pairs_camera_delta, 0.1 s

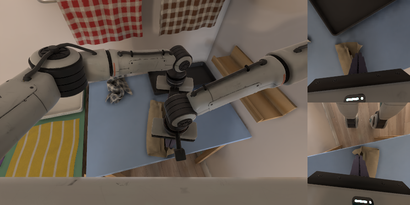R 60 160 529, 0 55 84, -99 -10 7, 2. L 76 17 619, 0 57 82, 99 9 -6, 2. Base. Head 0 56. Camera 574, 0 -56 -83

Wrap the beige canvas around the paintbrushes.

R: position x=-8 y=-3 z=-3 rotation rx=+0.0 ry=-0.3 rz=-0.4 grip=-1 | L: position x=-9 y=-4 z=-4 rotation rx=-0.3 ry=-0.1 rz=-0.2 grip=-2 | base forward=+0 left=+0 turn_left=+0.0
